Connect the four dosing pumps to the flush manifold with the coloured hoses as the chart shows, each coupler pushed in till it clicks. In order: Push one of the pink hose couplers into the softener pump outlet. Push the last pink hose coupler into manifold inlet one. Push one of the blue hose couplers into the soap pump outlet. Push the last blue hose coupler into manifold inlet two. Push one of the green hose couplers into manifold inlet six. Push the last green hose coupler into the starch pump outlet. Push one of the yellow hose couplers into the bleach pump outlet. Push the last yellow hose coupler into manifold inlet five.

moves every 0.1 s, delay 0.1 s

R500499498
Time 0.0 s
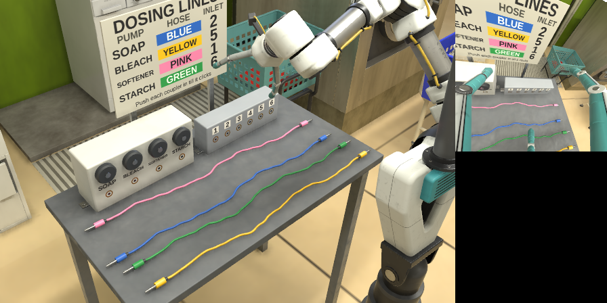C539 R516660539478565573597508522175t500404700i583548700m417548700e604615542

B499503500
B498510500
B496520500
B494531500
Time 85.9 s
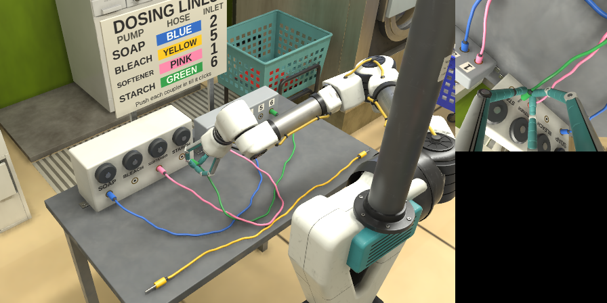C539 R478732520464584540439511422007t500485698i504505697m495507698e591657514

R494520517
R494511511
R496504506
R497501502
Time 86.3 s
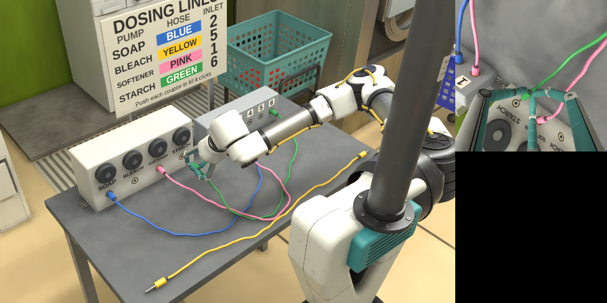C539 R477741527467584544432512428007t500485698i504505697m495507698e588662513

hold
hold
hold
R498499500
R497499502499500499500
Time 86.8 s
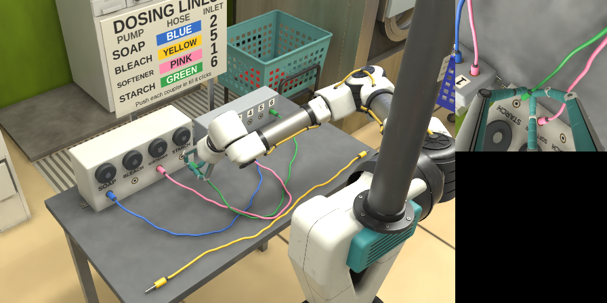C539 R476741528467584544432512428007t500485698i504505697m495507698e587662513

R494498505
R491497507498500498500
R490498508
R491498508
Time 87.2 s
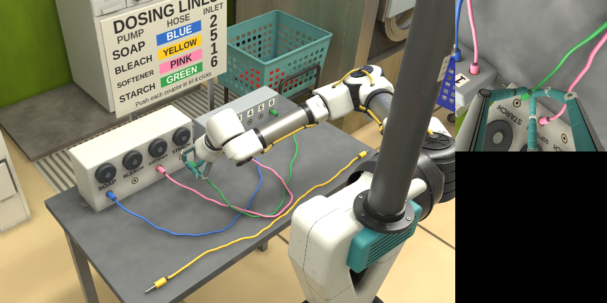C539 R475742529468584543432511428007t500485698i504505697m495507698e586662513

R493499507
R495498505
R497498503
R498498501
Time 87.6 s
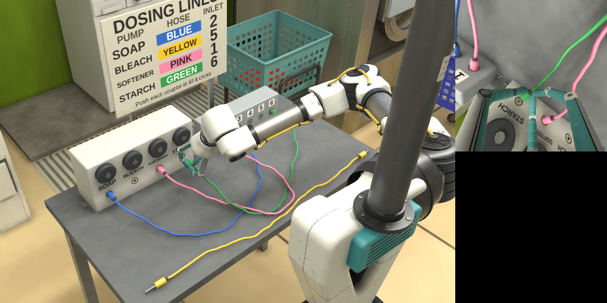C539 R472742532469585542432511427007t500485698i504505697m495507698e583661513

hold
hold
hold
R498499500
R497499502
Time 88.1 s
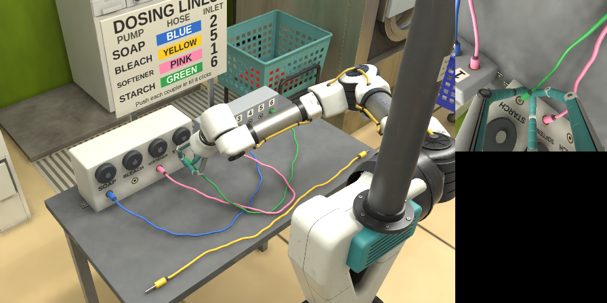C539 R472741533469585542432511427007t500485698i504505697m495507698e583661513

R494499506
R491499509
R488498512t500521492i480485489m522483488e490495500
R487498513t500524491i476484487m525481486e490495500
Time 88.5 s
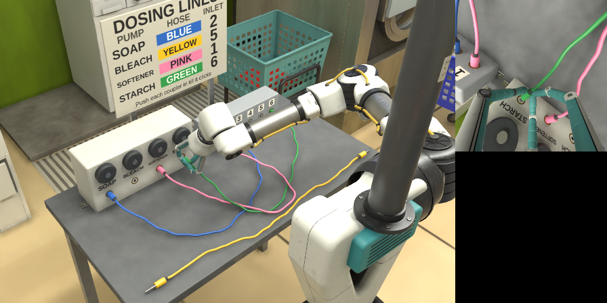C539 R470742534469585542432511427007t500485698i505505697m496507698e582661513

R488498512t500527489i472482484m528479483e491498499
R489499512t500528489i470481483m529478482e493500499
hold
hold
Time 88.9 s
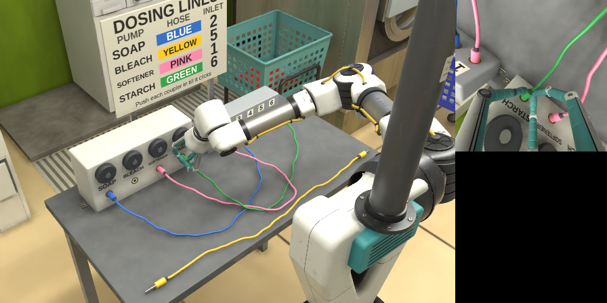C539 R468742537470586542432511428007t500485698i506505697m498507697e579660513

R497498502
R499498499
R502499496
R503499494
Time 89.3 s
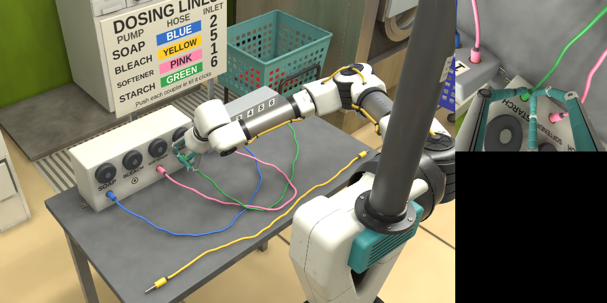C539 R468741537469585542432511428007t500485698i505505697m497507697e579660513

R503499494
Rt500525491i475483486m525480485
Rt500527490i473482485m528479483
Rt500529488i471481483m530479481
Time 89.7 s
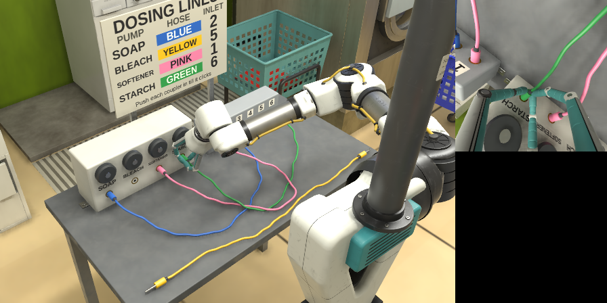C539 R468741537469585543432511427007t500485698i504505697m496506698e580660513

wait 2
Rt500526490i475483486m526481484
Rt500513496i490492495m511490493
Rt500499500i508502501m492500500
Rt500494502i515506503m485504502
Rt500493501i517506503m484505502
Rt500494501i512505502
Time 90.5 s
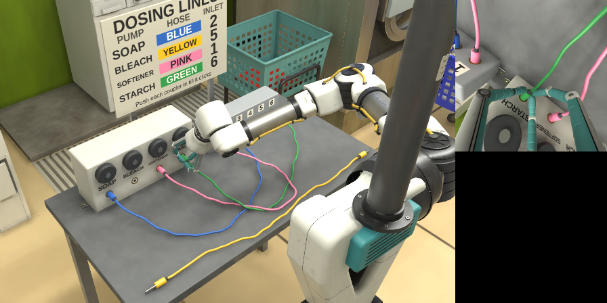C539 R469741536469585542432511427016t500482699i510507698m489507698e581660513

Rt500498500i503501500m497502500
Rt500501500i499500500m501500500
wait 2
R501497498
R502493497
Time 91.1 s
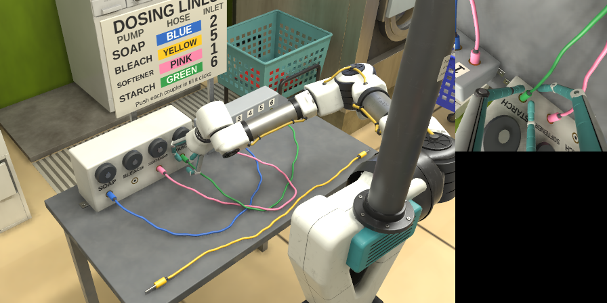C539 R469741536469585542432511427032t500478699i519511700m480511700e581660513

R504486493
R506478488500499500500
R507470479500496500500t500497500i502501500m498501500
R506463468500491500500
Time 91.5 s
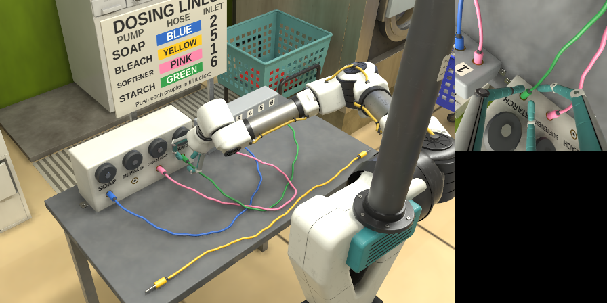C539 R470738534469585542432511427032t500478699i519511700m481511700e582659513

R505461454500484501500t500498500
R501461441500477501500e519479503
R499465432500471501500e516480502
R496472425499468501500e512484501
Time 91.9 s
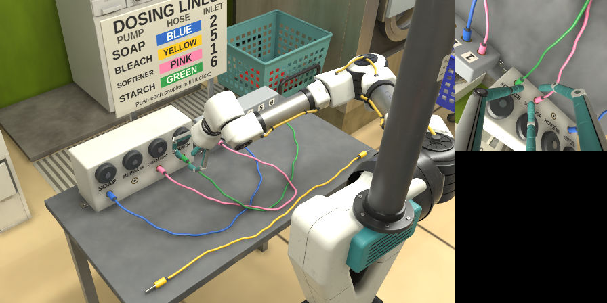C539 R471727522462585537444511418036t500475700i521512700m479512700e587654514

R495481420499466501500e510490501
R494488417499466502500e502494500
R494494415499465502500
R493497415499465502500
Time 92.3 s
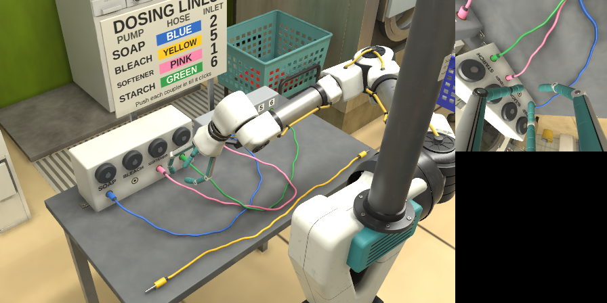C539 R469719496450584521476510403036t500475700i521512700m479512700e589649515

R492502416499465501500
R492510419499466501500
R492521424498466501500
R493534430498466502500
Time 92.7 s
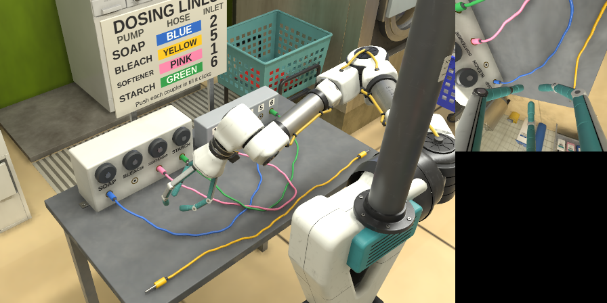C539 R467720468445583500514510401036t500475700i521512700m479512700e584650514

R494543438498467502500
R494546446499469502500
R495542457499475502500
R496533468499481501500
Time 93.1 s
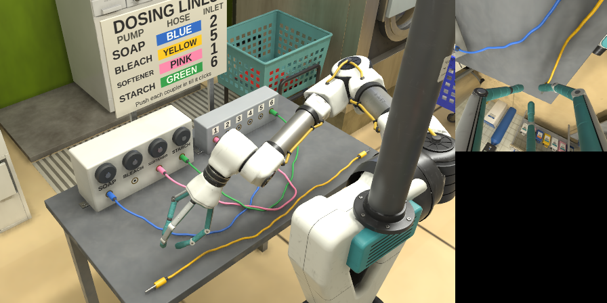C539 R465732446447582479548509413036t500475700i521512700m479512700e576656513

R498521479499488501500
hold
R500504494
hold
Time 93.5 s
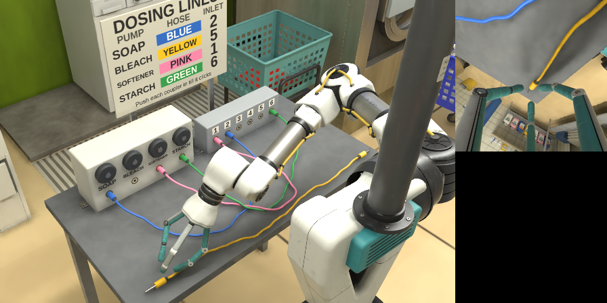C539 R464741438451582469562508422036t500475700i521512700m479512700e572660511

hold
hold
R498503498
R497508496501500500500
R494515494501499500500
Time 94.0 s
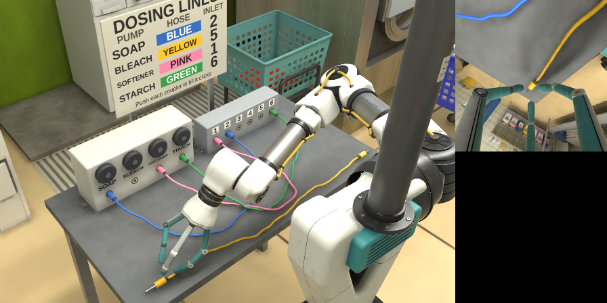C539 R464741437451581469563508423036t500475700i521512700m479512700e572661511

R493519493
R493519492
R494517494t500503500i497499500m503499500
R496514495t500505500i495497500m504497500
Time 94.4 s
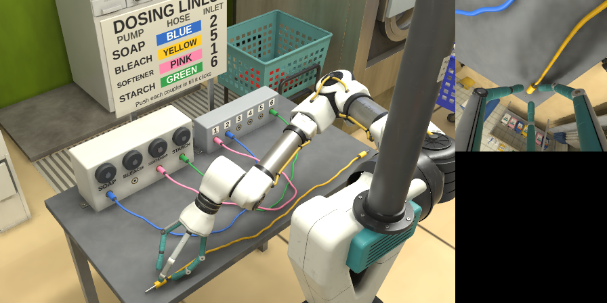C539 R462747436451582469563509423036t500475700i521512700m479512700e569665510

R498513497t500505500m504497500
R499513498t500505500i496497500m504497500
R500514498t500505500i498498501m505498500
Rt500505500i500499502m505498500
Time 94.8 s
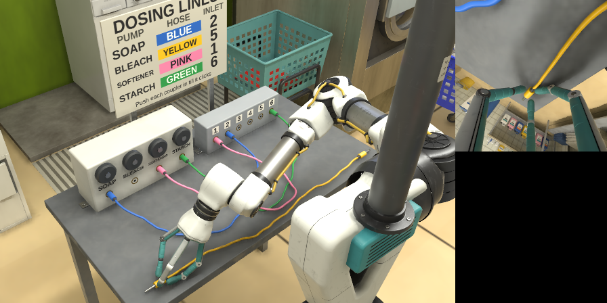C539 R461751435451582469563509423021t500481699i510508698m483509700e568668509

R499509498t500501500i507502503m505498500
Rm504497500
Rm504497500
Rt500506498i504498502m506496498
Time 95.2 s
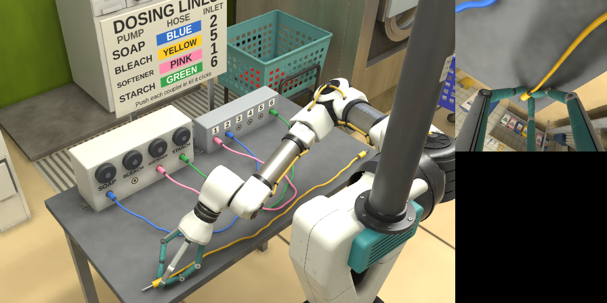C539 R461752435451581469563509423012t500483700i503506696m489507700e568669509

R499505498t500517494i490490496m519489491
R499498498t500528489i478483489m531482483
R500489498t500531487i474481485m533479481
R500477498m533479481
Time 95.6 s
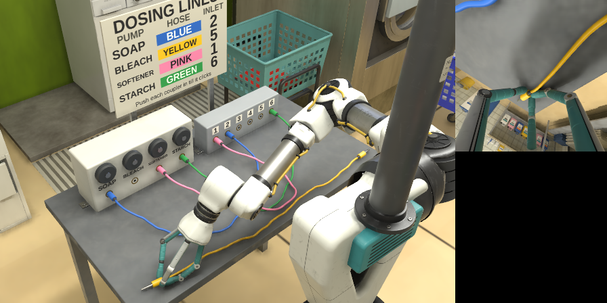C539 R461752435451581469563509423008t500484699i502505695m493506698e568669509

R500468498t500527490i478483488m529481484
R500473498t500521493i485486492m522485488
R500484499500499500500
hold
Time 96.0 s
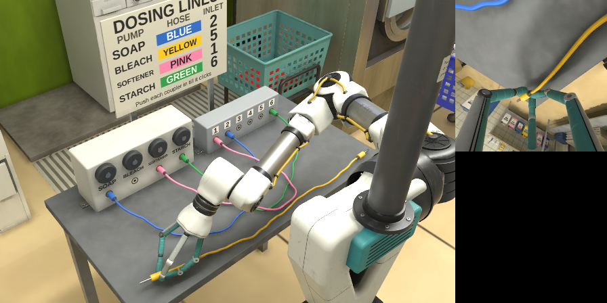C539 R461745435451581469563509423007t500485698i501505695m493507698e568664510

hold
hold
hold
R500497501500503500500
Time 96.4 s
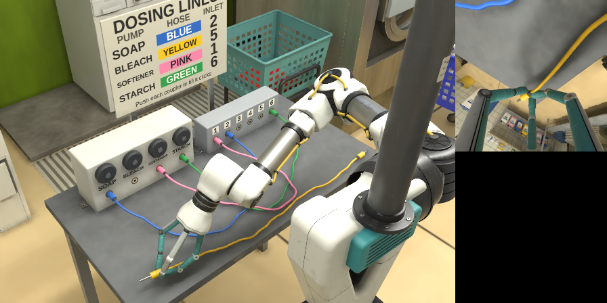C539 R461743435451581469564509424007t500485699i501505695m493507698e568663510

R499494504500506500500
R498489510500510500500
R496484516501515499500
R495479523501521499500
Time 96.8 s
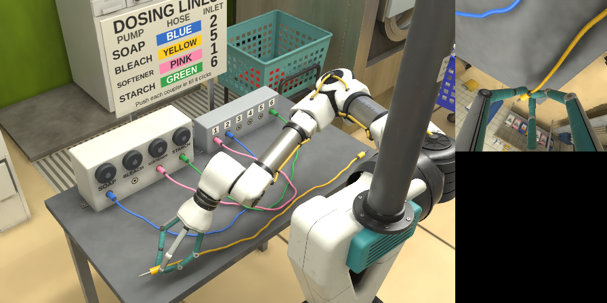C539 R461742437449581472558509419007t500485699i501505695m493507698e569663510

R494477527501525499500
R493479532501527499500e505500501
R492483535501529499500e502502500
R491488537501529500500e500503499
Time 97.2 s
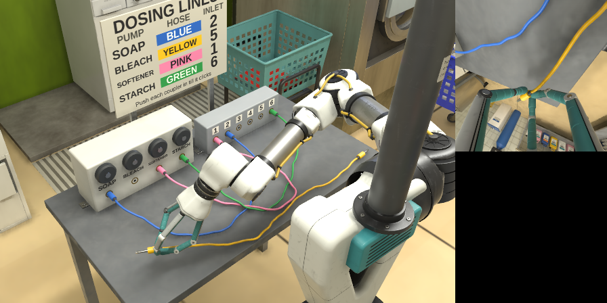C539 R459735448445582487535509407007t500485699i501505695m493507698e571664511

R490493539501530500500
R489495540501529500500
R489498541501529499500
R489499541501529499500
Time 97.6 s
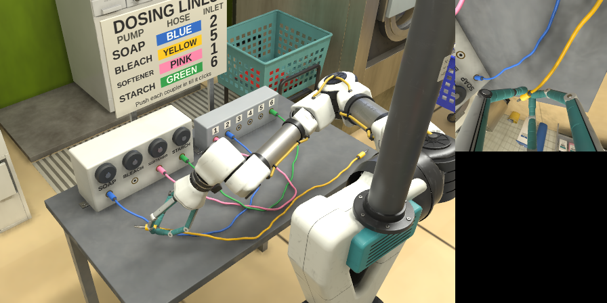C539 R455733462444583506504509400007t500485699i501505695m493507698e570665510

R489500541501530499500
R489502540501530499500
R489505540501529499500
R489508539502529499500
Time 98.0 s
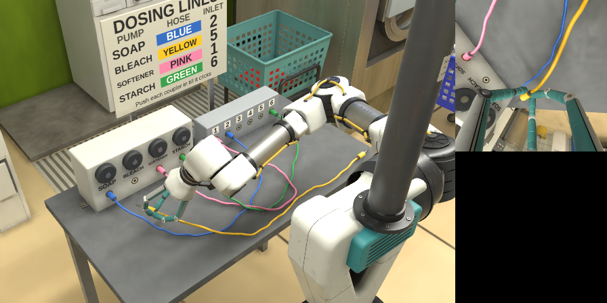C539 R452733477450583523472510405007t500485699i501505695m493507698e566667508

R488510539502528499500
R487512537502525499500
R486513535501521500500
R486513529501516500500e485505493
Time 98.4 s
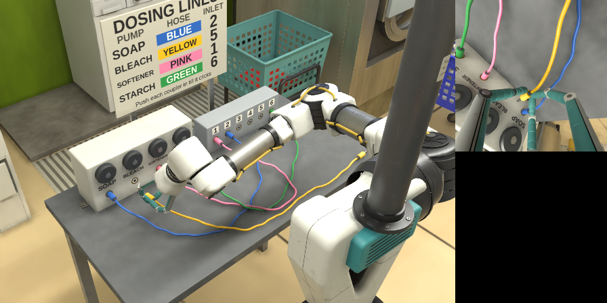C539 R449737491460584538445511417007t500485699i501505695m493507698e559670505

R487512524501511500500
R489509517
R492506511
R495503505
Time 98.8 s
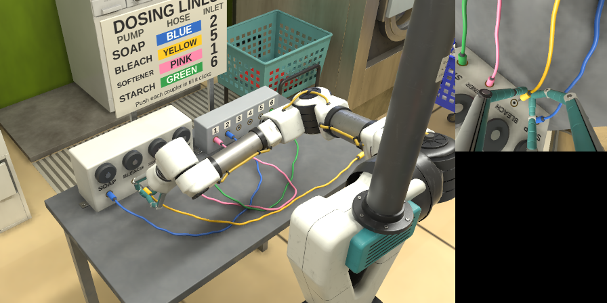C539 R445741499466584543435512425007t500485699i501505695m493507698e554672503

hold
hold
hold
R498498500
R497498502
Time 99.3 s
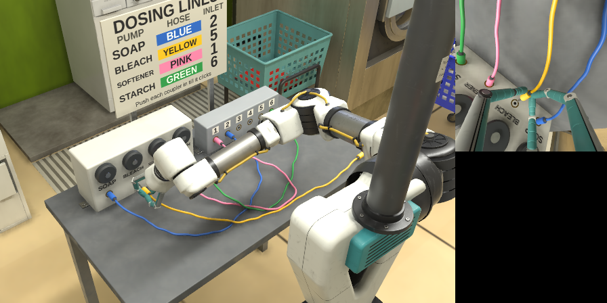C539 R444742500465583543435512425007t500485699i501505695m493507698e553672503

R494498505
R492498508501501500500
R491498510
R490498510
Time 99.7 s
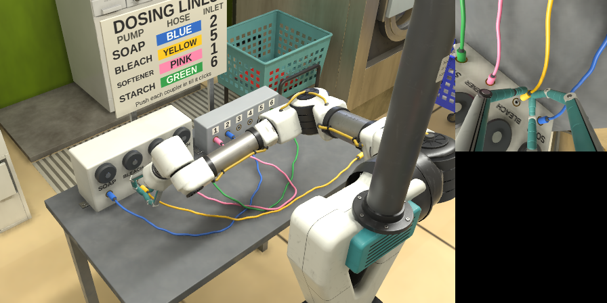C539 R442742502466583543435512425007t500485699i501505695m493507698e552672502

R489499511
R488499512
R487499513
R487498514t500522492i482486491m523483488
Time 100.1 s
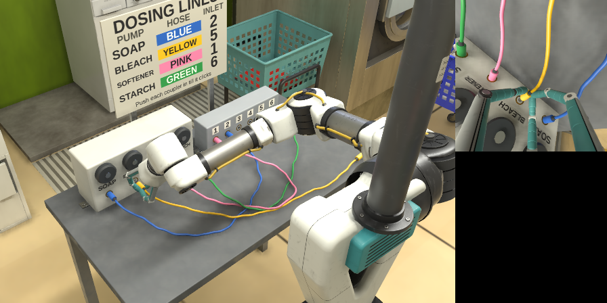C539 R439742506466583544435513425007t500485699i502505696m494507698e550671502

R488499514t500525490i479484488m527481485
R489498513t500528489i475482486m529479483
Rt500530487i473481484m531478481
Rt500529488m530478481
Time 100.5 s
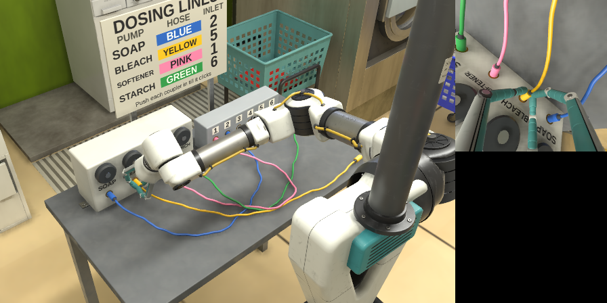C539 R436742509466583544435512425007t500485698i503505696m495507698e548671501

R498498502
R500498499
R502498496
R504498494
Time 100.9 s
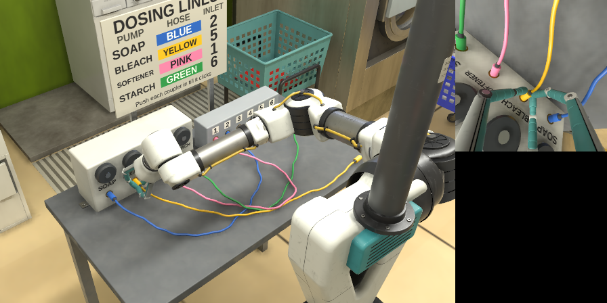C539 R436742509466583544435513425007t500485698i502506696m495507698e548671500

hold
hold
hold
hold
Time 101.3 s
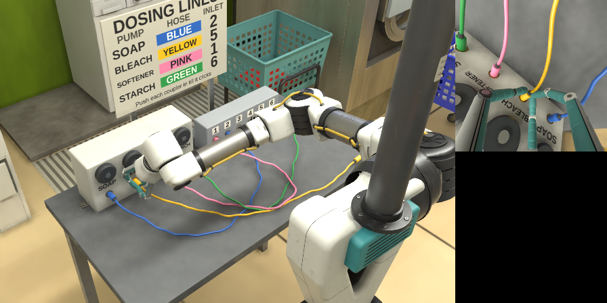C539 R437742509466583544435513425007t500485698i501505695m494507698e549671501

Rt500526490i478483487m527481484
Rt500513496i493492496m512489493
Rt500498500i511502503m494500500
Rt500493501i517506504m487504501
Rt500493501i520506504m486504501
Ri512505502m490504501
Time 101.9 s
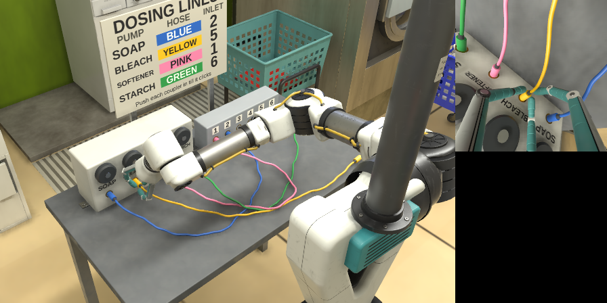C539 R437741508466583544435513425022t500480699i513509699m486509699e549671501

R500500499t500499500i503501500m497501500
Ri499500500m501500500
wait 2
R501497498
R502494497
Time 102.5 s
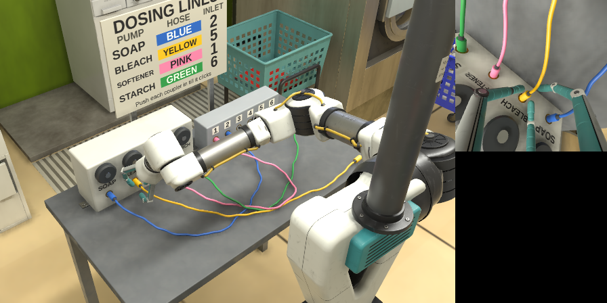C539 R437742508466583544435513425032t500478699i519511700m481511699e549672501

R505488495
R508480492500501500500e504489505
R516473492500503500500t500498500i502501500m498501500
R527468494500506500500
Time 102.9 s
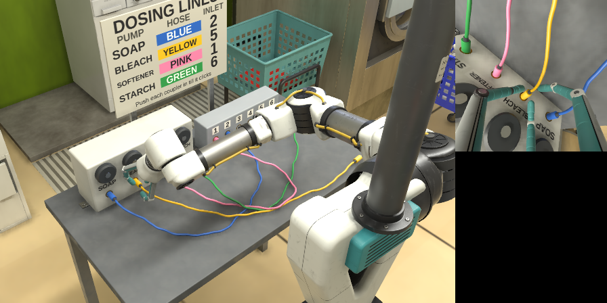C539 R439739507466583544434512426032t500478699i519511700m481511699e550670502

R542466499500510500500
R555467507500515500500
R566470513500519500500
R572472517501522500500e543489516
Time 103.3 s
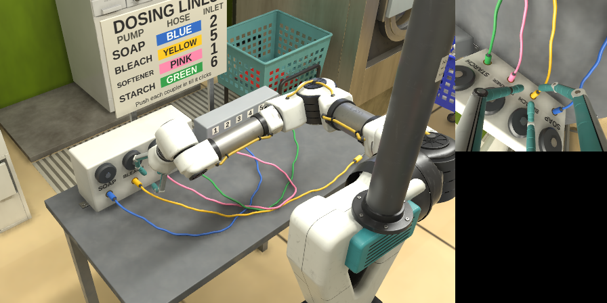C539 R450729507470583547428512432036t500476699i521512700m479512699e557666506

R576475519501524500500
R577478520501524500500
R579483521501525499500
R580489522500525499500e552495508
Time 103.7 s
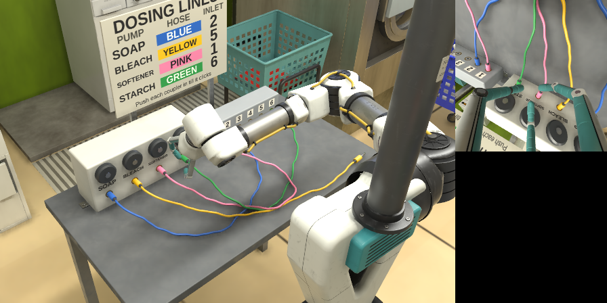C539 R475721514481582553413511452036t500476699i521512700m479512699e572663511

R580493522501525499500e555484508
R581496522501524500500e558483505
R581497522501524500500e558478502
R581499522500524500500e561479499
